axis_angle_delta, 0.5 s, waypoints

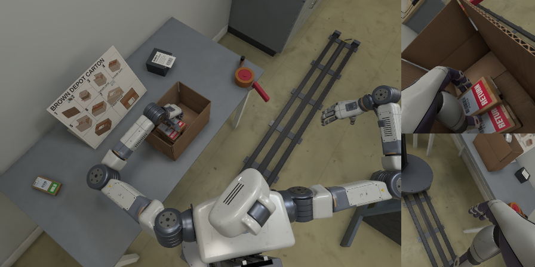R 380 -546 234, -4 -17 -98, 23 96 -17, 96, tips 15 -12 123, 21 106 124, 4 107 125, -12 107 122, -28 104 102. L 562 157 102, -5 6 -100, -68 73 8, 51, tips 15 -11 124, 24 -78 125, 6 -78 125, -10 -42 56, -22 -42 51. Base. Camera 8 160 1227, 39 -10 -92, -17 -98 3

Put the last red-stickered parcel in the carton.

right position: 0.0 0.0 0.0; thumb: 0.0 0.0 0.0; index: 0.0 0.0 0.1; middle: 0.0 0.0 0.0; ring: 0.0 0.0 0.0; little: -0.1 0.0 0.0
left position: 0.0 0.0 -1.1; rotation: 0.52 -0.33 0.79 0.1; gripper: 3.7; thumb: 0.0 -0.5 -0.1; index: -0.1 0.3 0.0; middle: 0.0 0.4 -0.1; ring: 0.0 0.0 0.0; little: 0.0 0.0 0.0
base: 0.0 0.0 0.0
